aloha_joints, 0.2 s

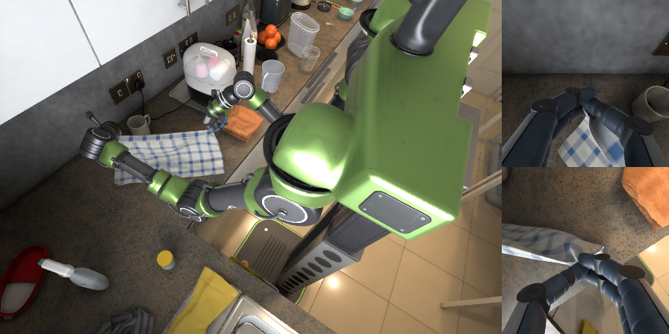R joints -17 3 129 21 -88 145, 490 -61 1133, 21 0 -98, -55 -83 -12, 0, tips 0 -6 144, 12 1 145, -12 4 147. L joints 8 31 76 48 -74 58, 810 227 1134, 77 0 -64, -6 -100 -7, 0, tips 0 5 143, 12 4 145, -12 -5 147. Torso joints 774. Base. Camera 63 467 1903, 23 -49 -84, -84 -53 9
[0.136, 0.545, 1.334, 0.834, -1.288, 1.021, 0.00, 0.000, 0.005, 0.143, 0.012, 0.004, 0.145, -0.012, -0.005, 0.147, -0.300, 0.049, 2.254, 0.367, -1.535, 2.538, 0.00, 0.000, -0.006, 0.144, 0.012, 0.001, 0.145, -0.012, 0.004, 0.147, 0.774, 0.000, 0.000, 0.000]

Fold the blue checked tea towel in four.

[0.103, 0.580, 1.225, 0.830, -1.225, 0.996, 0.00, 0.000, -0.021, 0.127, 0.012, 0.022, 0.133, -0.012, 0.020, 0.134, -0.242, 0.048, 2.194, 0.405, -1.500, 2.485, 0.00, 0.000, 0.020, 0.127, 0.012, -0.018, 0.134, -0.012, -0.020, 0.133, 0.774, 0.000, 0.000, 0.000]
